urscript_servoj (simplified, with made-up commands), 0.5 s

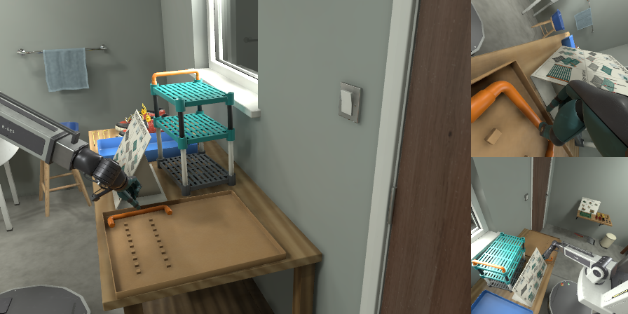R joints 27 66 46 49 -75 -153, 546 -97 44, 49 7 -87, -14 99 0, 9, tips 15 27 122, 15 67 123, 6 36 87, -8 32 78, -18 32 71. Torso joints 702. Base. Camera 618 -1507 738, 19 91 -36, 98 -21 -2
servoj([0.4757, 1.1447, 0.046, 0.8473, -1.3016, -2.6659])
rq_move(230)
set_thumb([0.015, 0.027, 0.122])
set_index([0.015, 0.067, 0.123])
set_middle([0.006, 0.036, 0.087])
set_ring([-0.008, 0.032, 0.078])
set_little([-0.018, 0.032, 0.071])
set_torso([0.702])
set_base([0.000, 0.000, 0.0000])

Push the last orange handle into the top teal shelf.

servoj([0.4954, 1.1473, 0.059, 0.8207, -1.3718, -2.7311])
rq_move(229)
set_thumb([0.014, 0.028, 0.122])
set_index([0.015, 0.068, 0.123])
set_ring([-0.008, 0.031, 0.077])
